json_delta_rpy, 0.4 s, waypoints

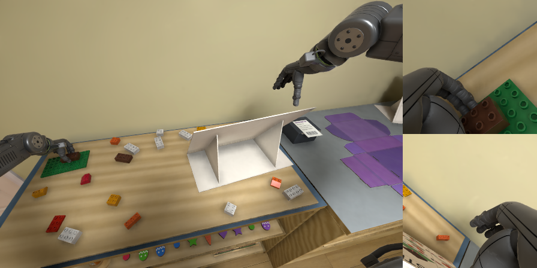R 504 -349 335, 0 0 -100, 100 0 0, 81, tips 13 -10 103, 18 89 104, 3 90 105, -11 90 102, -24 88 86. L 680 446 35, 1 -4 -100, -99 -14 0, 31, tips 12 -12 104, 18 -55 105, 4 -55 104, -9 -36 47, -18 -35 43. Base. Head -12 43. Camera 136 -16 567, 72 -15 -68, -20 -98 0

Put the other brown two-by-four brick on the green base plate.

{"right": {"position": {"x": -0.2, "y": -0.1, "z": -0.1}, "rotation": {"roll": 0.1, "pitch": 0.2, "yaw": 0.0}}, "left": {"position": {"x": -2.0, "y": -9.8, "z": 21.7}, "rotation": {"roll": 0.0, "pitch": 0.2, "yaw": 0.0}, "grip": 0.75, "thumb": {"thumb_x": 0.6, "thumb_y": 12.1, "thumb_z": -0.2}, "index": {"index_x": 1.2, "index_y": -21.3, "index_z": 1.0}, "middle": {"middle_x": 1.0, "middle_y": -20.6, "middle_z": 1.0}, "ring": {"ring_x": 0.0, "ring_y": 2.3, "ring_z": 6.7}, "little": {"little_x": -0.1, "little_y": 2.0, "little_z": 5.5}}, "base": {"forward": 0.6, "left": -0.3, "turn_left": 0.0}}
